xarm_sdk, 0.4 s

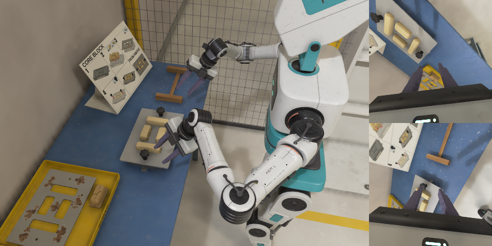R 508 -145 1002, 52 11 -85, -83 -19 -53, 52. L 508 232 1002, 53 -1 -85, -65 63 -42, 52. Base. Camera 267 928 1942, 15 -67 -73, -98 -22 0
right.set_servo_cartesian([507.9, -144.6, 1001.9, -148.0, -0.5, -77.6])
right.set_gripper_position(347)
left.set_servo_cartesian([508.2, 232.1, 1002.2, -153.8, 19.0, -125.0])
left.set_gripper_position(347)
base.move(0.0, 0.0, 0.0)

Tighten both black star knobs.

finish()
